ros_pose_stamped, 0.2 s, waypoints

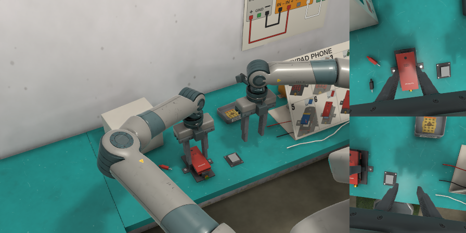R 644 -75 94, 0 0 -100, 7 -100 0, 56. L 658 132 50, 0 -5 -100, 8 -100 5, 51. Camera -277 481 1097, 73 -22 -65, -33 -94 -6
right_pose: {position: {x: 0.6437, y: -0.0753, z: 0.0940}, orientation: {x: -0.999, y: -0.035, z: 0.001, w: 0.002}}
right_gripper: {position: 0.0556}
left_pose: {position: {x: 0.6581, y: 0.1321, z: 0.0496}, orientation: {x: 0.999, y: 0.038, z: 0.001, w: 0.027}}
left_gripper: {position: 0.0506}

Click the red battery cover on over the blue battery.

right_pose: {position: {x: 0.6438, y: -0.0754, z: 0.0939}, orientation: {x: -0.999, y: -0.035, z: 0.001, w: 0.002}}
left_pose: {position: {x: 0.6577, y: 0.1305, z: 0.0469}, orientation: {x: 0.999, y: 0.038, z: 0.004, w: 0.012}}
left_gripper: {position: 0.0407}
